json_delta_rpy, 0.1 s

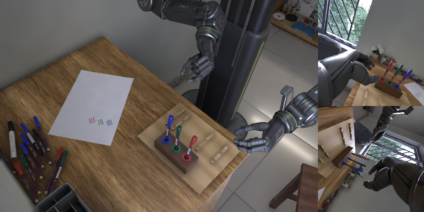R 338 96 201, 90 -19 -40, 21 98 1, 12, tips 13 22 104, 13 56 105, 5 36 62, -8 34 55, -18 33 50. L 361 307 142, 56 -74 -37, -82 -55 -14, 22, tips 12 -22 104, 20 -57 105, 5 -56 105, -8 -34 56, -18 -32 50. Base. Camera 788 415 763, -44 -42 -79, -71 71 2

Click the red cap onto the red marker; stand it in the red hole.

{"right": {"grip": 0.15}, "left": {"grip": 0.28}}
